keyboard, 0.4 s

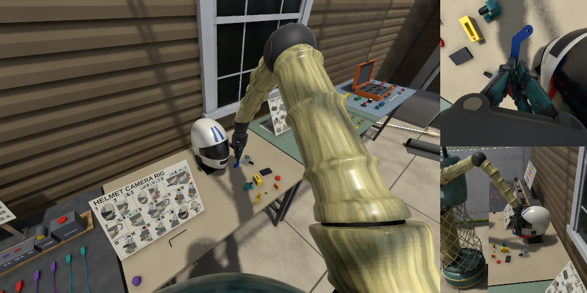R 110 700 758, 1 100 1, -95 1 32, 6. Base. Head -15 40. Camera 1684, 0 64 77, 100 0 0

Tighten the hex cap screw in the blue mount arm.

> a6 f1 w4 e27 x6
